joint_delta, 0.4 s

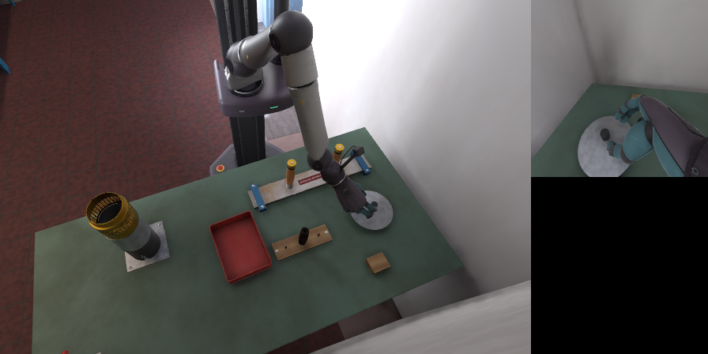R joints -22 48 2 103 -42 -27 76, 552 321 105, -7 63 -77, 99 11 0, 42, tips 15 18 124, 23 75 125, 6 75 125, -10 40 66, -22 39 60. Torso joints 675. Base. Camera 926 -69 987, -51 8 -86, 18 98 -2

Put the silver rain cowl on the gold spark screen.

R444563477463585479453501t500500500i500500500m500500500r500500499l501500499
